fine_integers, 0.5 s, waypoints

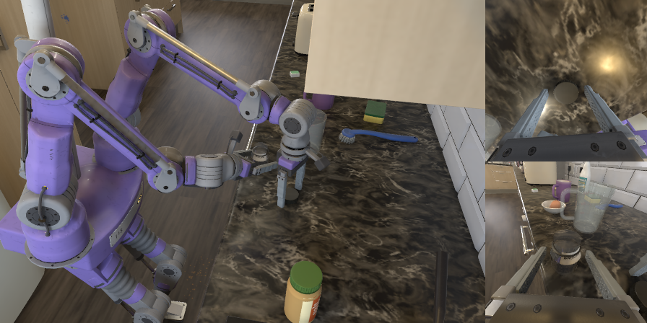R 404 136 27, 42 80 -43, 88 -47 0, 80. L 500 19 16, 0 0 -100, -47 -88 0, 73. Camera 516 -715 724, -15 76 -64, 98 19 0
40378,13568,2699,-19423,-11695,-12318,8000,49975,1944,1579,-30469,7552,-36,7320

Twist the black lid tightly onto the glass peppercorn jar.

40622,14024,2467,-19427,-11695,-12312,1604,49975,1945,1526,-30468,7555,-30,3697
